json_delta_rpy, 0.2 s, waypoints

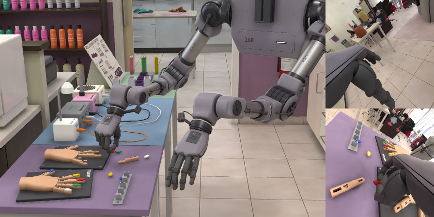R 453 -438 39, 0 0 -100, 100 10 0, 2, tips 15 34 109, 22 57 110, 5 45 64, -12 42 57, -27 39 52. L 675 18 138, 14 -4 -99, -99 -11 -14, 96, tips 15 12 123, 26 -105 124, 5 -106 125, -16 -106 122, -40 -102 103. Base. Camera 1730 704 739, -78 -55 -30, -57 82 -2

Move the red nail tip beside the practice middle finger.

{"right": {"position": {"x": 14.4, "y": -41.7, "z": 1.9}, "rotation": {"roll": 0.1, "pitch": -0.3, "yaw": 9.8}, "grip": 0.00, "thumb": {"thumb_x": 3.0, "thumb_y": 15.5, "thumb_z": -8.5}, "index": {"index_x": -1.0, "index_y": -15.0, "index_z": -9.5}, "middle": {"middle_x": 0.0, "middle_y": 0.1, "middle_z": -0.4}, "ring": {"ring_x": 0.0, "ring_y": 0.8, "ring_z": -0.7}, "little": {"little_x": 0.1, "little_y": 0.5, "little_z": -0.5}}, "left": {"position": {"x": 0.3, "y": -0.4, "z": 0.2}, "index": {"index_x": 0.0, "index_y": 0.1, "index_z": 0.0}, "middle": {"middle_x": 0.0, "middle_y": 0.1, "middle_z": 0.0}}, "base": {"forward": 0.1, "left": 0.0, "turn_left": 0.0}}
